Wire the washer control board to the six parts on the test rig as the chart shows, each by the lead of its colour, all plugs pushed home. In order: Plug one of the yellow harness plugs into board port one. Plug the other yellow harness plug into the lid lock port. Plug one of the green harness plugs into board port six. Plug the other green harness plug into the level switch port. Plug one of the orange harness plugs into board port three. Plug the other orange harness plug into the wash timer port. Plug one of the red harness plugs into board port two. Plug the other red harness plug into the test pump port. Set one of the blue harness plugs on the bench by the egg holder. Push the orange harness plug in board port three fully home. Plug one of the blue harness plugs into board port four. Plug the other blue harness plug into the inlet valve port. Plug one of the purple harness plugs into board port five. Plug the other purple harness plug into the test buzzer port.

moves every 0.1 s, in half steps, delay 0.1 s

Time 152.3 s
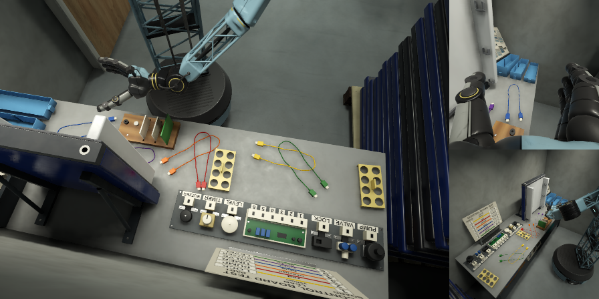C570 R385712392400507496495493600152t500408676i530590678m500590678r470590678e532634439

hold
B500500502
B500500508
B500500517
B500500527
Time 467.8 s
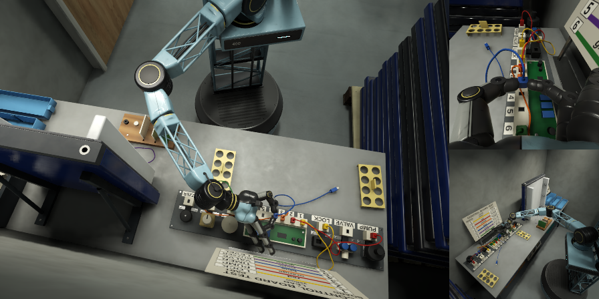C570 R543760282585550482479500402013t500479658i530625657m500515659r470626655e432710395

hold
R500494504500502500500
R501486508500504502500e489496509
R500472518501504508500e483478512
R499460530504502519500e481436508
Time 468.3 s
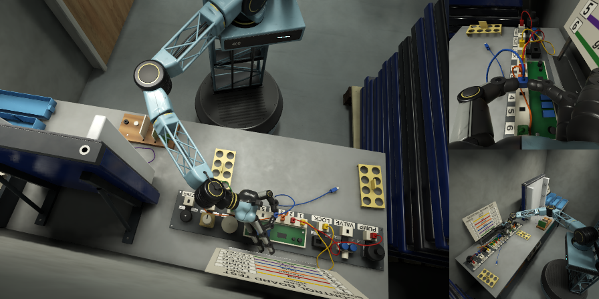C570 R543759282584550481478500402013t500479658i530625657m500515659r470626655e431709396

R496444544507502531500e481396506
R495438556508502543500
R492438565511502553500e502362498
R489444575512502563500e515374495
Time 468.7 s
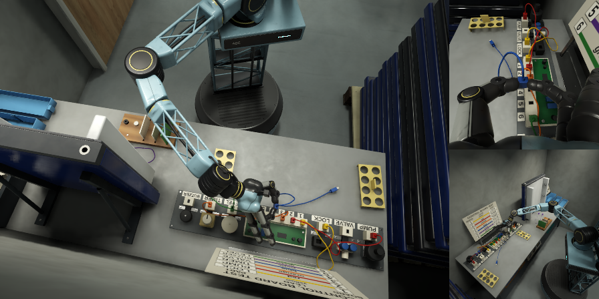C570 R542750290573565481476500403013t500479658i530625657m500515659r470626655e427691398

R488452583513502570500e527398489
R488466583513502570500e540412478
R490486585513500568500e557404471
R489506587513500568500e573390469
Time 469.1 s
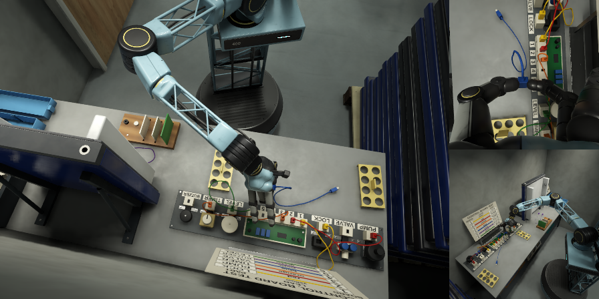C570 R539741306538591486474497404013t500479658i530625657m500515659r470626655e431670396

R492532586513500568500e590396461
R492558580512500565500e599424451
R491586571512500561500e606460440
R491606567510500559500e613492433
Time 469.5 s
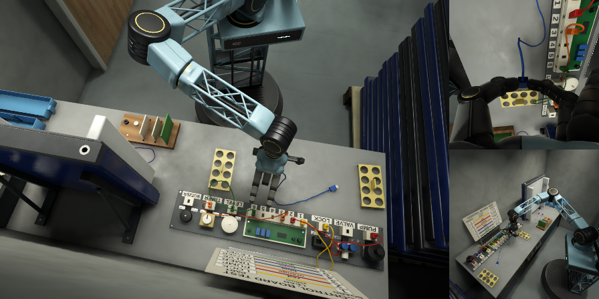C570 R536747323495600493475492404013t500479658i530625657m500515659r470626655e446651390

R494616558509500553500e611520431
R497616550507498547500e603540434
R498600540506498537500e588546444
R499580530503498526500e568544459
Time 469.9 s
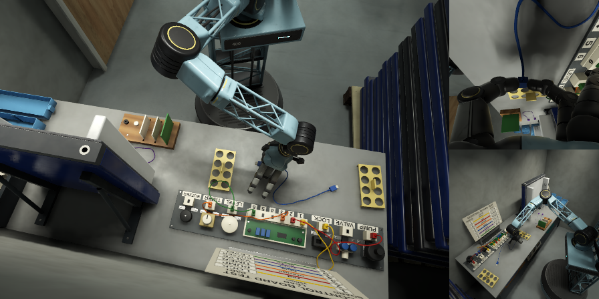C570 R533768335461592499477489403013t500479658i530625657m500515659r470626655e466653377

R500554518500500516500
R499532510497500508500
R502514504
hold
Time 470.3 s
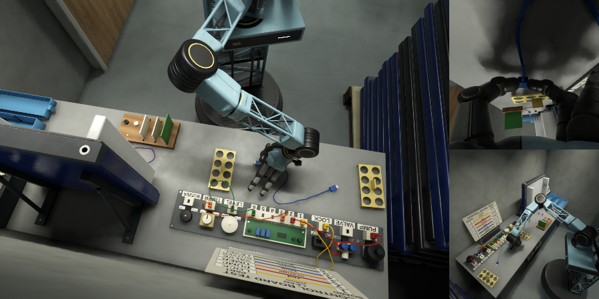C570 R533780339449586499479487403013t500479658i530625657m500515659r470626655e476660371

hold
R500500500
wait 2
R500502500
R500508500
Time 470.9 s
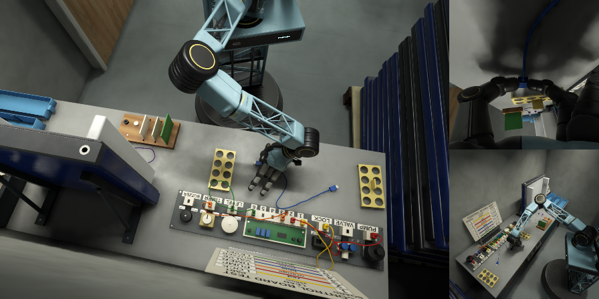C570 R533781339449586499479486403013t500479658i530625657m500515659r470626655e476660371

R500512500
R500512500
R500512500
R500512500
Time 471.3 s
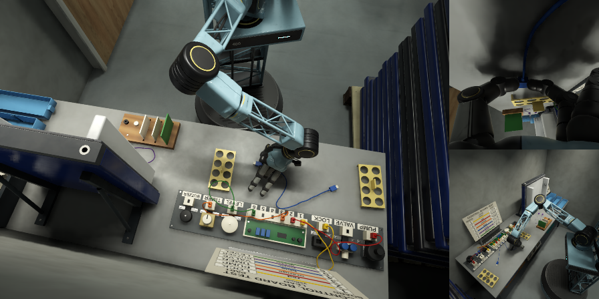C570 R533782339449586499479486403013t500479658i530625657m500515659r470626655e476661371

R500512500
R500512500
R500500500
hold
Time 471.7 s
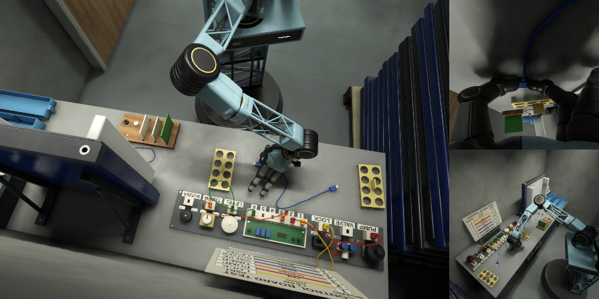C570 R533784339449586499479486403013t500479657i530625657m500515659r470626655e477662370

hold
hold
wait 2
Rt500515491m500476484
Rt500507497m500489495
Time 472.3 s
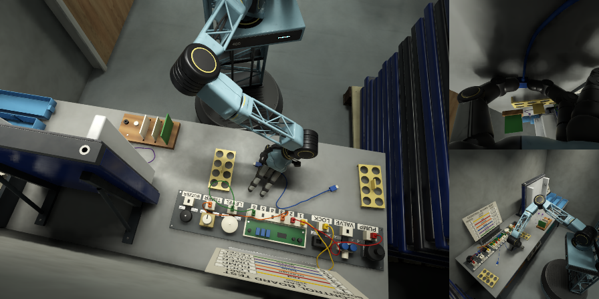C570 R533784339449586499479486403013t500479658i530625657m500515659r470626655e477662370

Rt500499500m500499500
Rm500501500
Rt500499500
Rt500499500
Rt500498500m500501500
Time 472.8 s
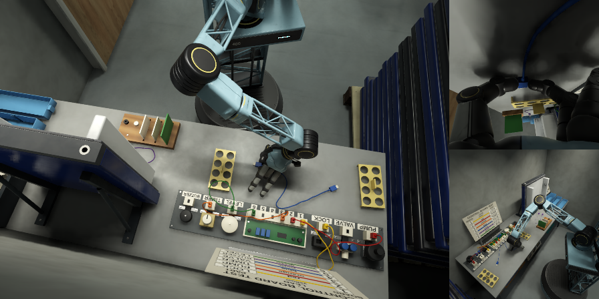C570 R533784339449586499479486403017t500477658i530625657m500517660r470626655e477662370

Rt500494500m500507500
Rt500490501m500512500r500499501
Rt500492500m500510500
Rt500495500m500505500
Rt500497501m500501500r500499501
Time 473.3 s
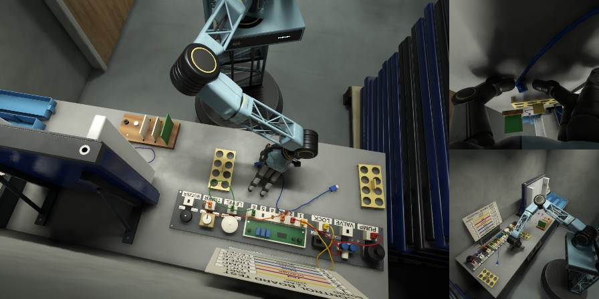C570 R533784339449586499479486403033t500470658i530625657m500527660r470626656e477662370

Rt500498501m500499500
Rt500499501
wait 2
R500488500t500500501
R500474500
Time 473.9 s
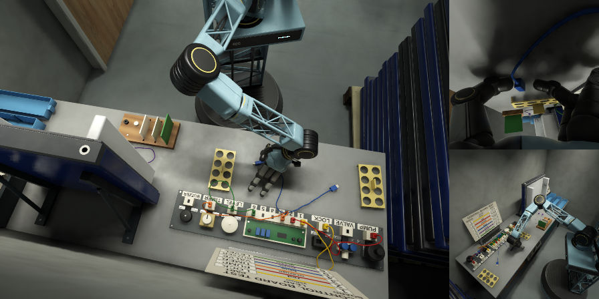C570 R533784339449586499479486403036t500468658i530625657m500527660r470625657e477662370

R501458494494502495500t500501500
R503448486489504491500t500502499
R505438474479506484500e457456530
R509436465472506475500t500502500
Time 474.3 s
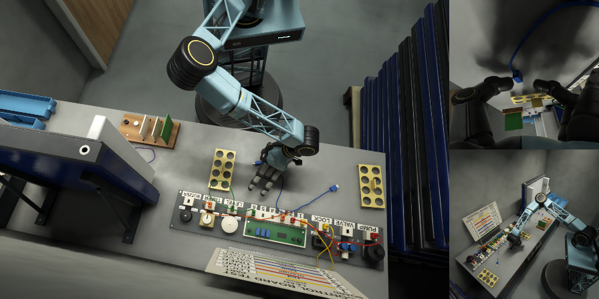C570 R533778338451587497478485404036t500468658i530625657m500527660r470625657e474656373

R511444453463508466500
R514452443458510460500
R516460439454510455500e413490550
R514464437455508451500e407510551
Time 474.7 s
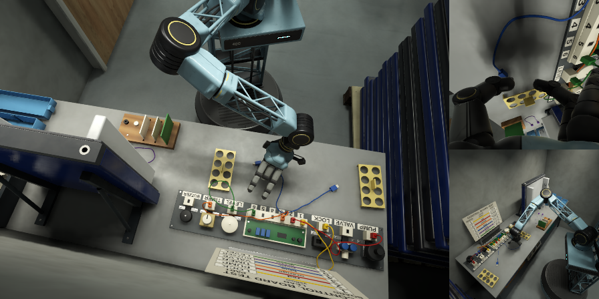C570 R535767330466592480470470410034t500470658i530625657m500527660r470625657e462648381

R514466437455506449500e398530552
R514466435455504447500e394550554
R516464437457500444500e392574556
R514464437459496444500e392600558
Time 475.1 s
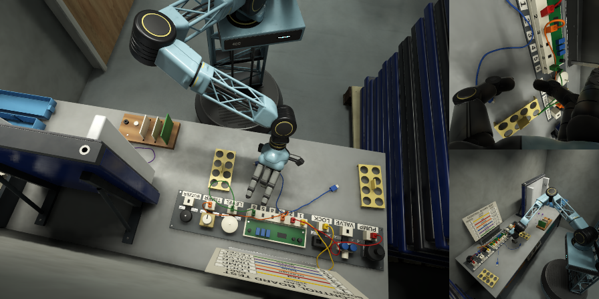C570 R540759315497587451451456425033t500471658i530625657m500527660r470625657e444653390

R512462437462492442500e395616562
R512462439465486442500e412604562
R510462441469480443500e419608562
R507468446473474445500e436616556
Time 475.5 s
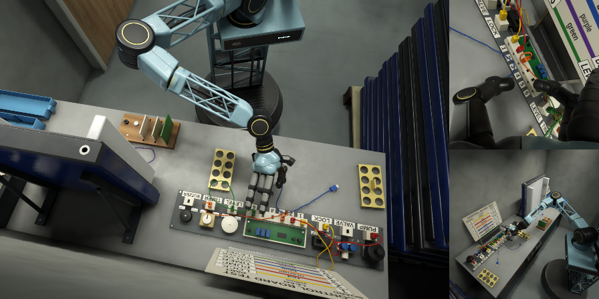C570 R543751302529568432438460433033t500471658i530625657m500527660r470625657e426670401

R503482452481470452500e456586542
R500492462488468461500e480536522
R501496466493468469500
R499508472500470476500
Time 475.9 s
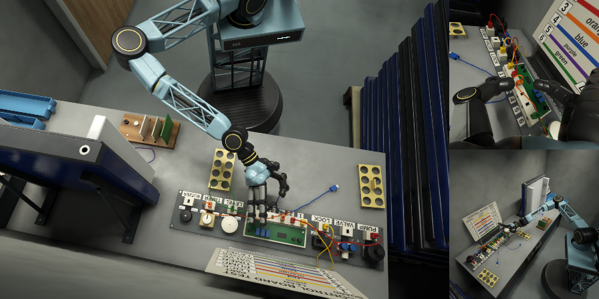C570 R546745293560545434440470425033t500471658i530625657m500527660r470625657e418682408

R496514476506472484500
R494516477507472489500e557418453
R490522477511470493500e565434448
R486538477518466498500e583446436
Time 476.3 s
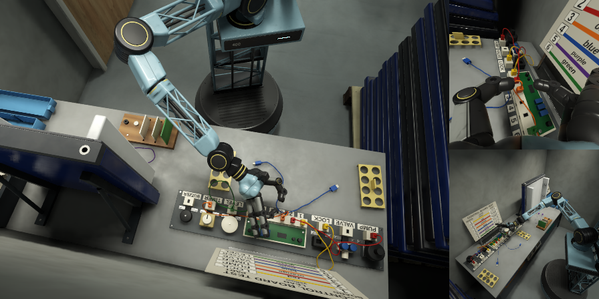C570 R545747288577538448453479414033t500471658i530625657m500527660r470625657e426668402

R488550477526464505500e598460425
R494558477527466511500e600480425
R500560482525474514500
R509554487519484512500
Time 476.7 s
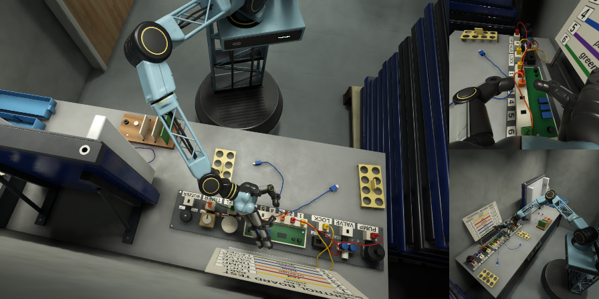C570 R543756284586544474474492404033t500471658i530625657m500527660r470625657e443660389

R517542492511490509500
R517530496
R515518495
hold
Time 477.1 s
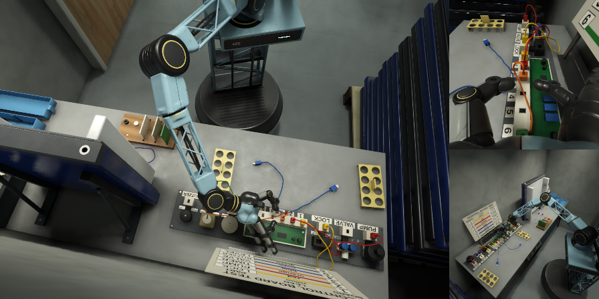C570 R545765283585551486483500401033t500471658i530625657m500527660r470625657e454663381

R502502498
hold
hold
R502500500
R512506499500500498500
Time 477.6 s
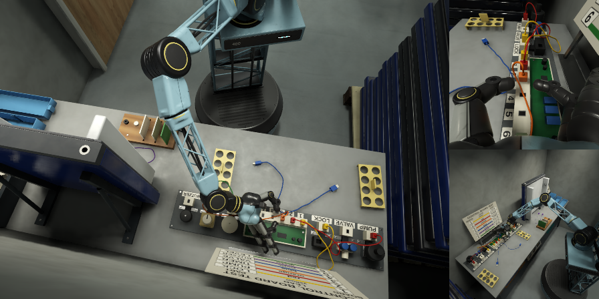C570 R546766282584552485483500401033t500471658i530625657m500527660r470625657e455663380

R522512498500500496500
R530518497501500494500
R528518499499502494500
R518512500
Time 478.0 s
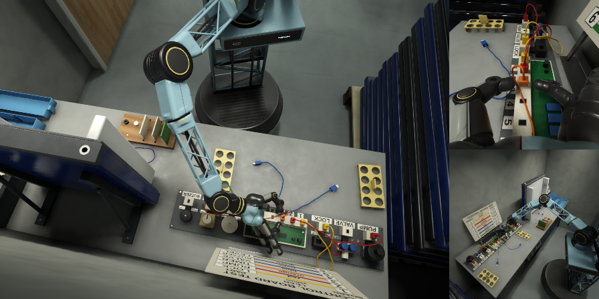C570 R551768282586549486483501401033t500471658i530625657m500527660r470625657e456667379

hold
hold
hold
R500502500
Rt500503500m500497500
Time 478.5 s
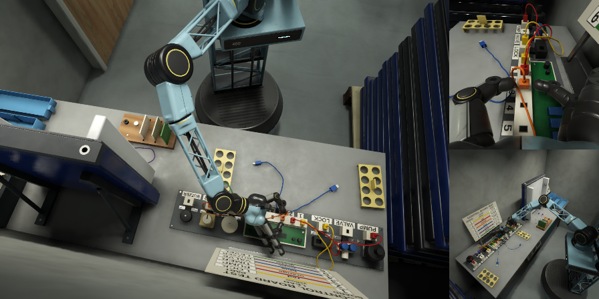C570 R552769282586549484482500402033t500471658i530625657m500527660r470625657e456668378

Rt500504500m500495500
Rt500504500m500495500
Rt500504500m500495500
Rm500495500
